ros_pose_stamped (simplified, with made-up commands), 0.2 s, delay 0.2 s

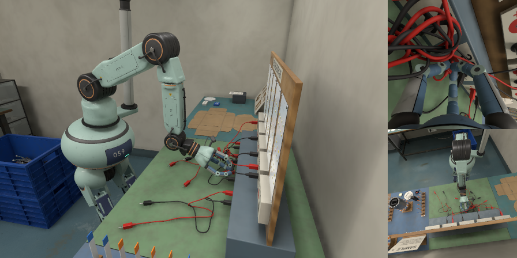R 556 145 51, 84 31 -44, 50 -74 44, 3, tips 0 -13 146, 4 1 142, -10 8 145. Base. Camera 860 -543 556, -52 75 -40, 82 57 -1
pose: {position: {x: 0.5564, y: 0.1452, z: 0.0512}, orientation: {x: 0.771, y: 0.355, z: 0.527, w: 0.045}}
gripper: {position: 0.0035}
thumb: {thumb_x: 0.0000, thumb_y: -0.0126, thumb_z: 0.1461}
index: {index_x: 0.0042, index_y: 0.0010, index_z: 0.1418}
middle: {middle_x: -0.0096, middle_y: 0.0077, middle_z: 0.1455}
base: {forward: 0.0000, left: 0.0000, turn_left: 0.000}

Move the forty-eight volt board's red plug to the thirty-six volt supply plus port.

pose: {position: {x: 0.5626, y: 0.1471, z: 0.0502}, orientation: {x: 0.771, y: 0.354, z: 0.527, w: 0.045}}
gripper: {position: 0.0191}
thumb: {thumb_x: 0.0000, thumb_y: 0.0117, thumb_z: 0.1312}
index: {index_x: -0.0176, index_y: -0.0104, index_z: 0.1244}
middle: {middle_x: 0.0183, middle_y: -0.0102, middle_z: 0.1226}
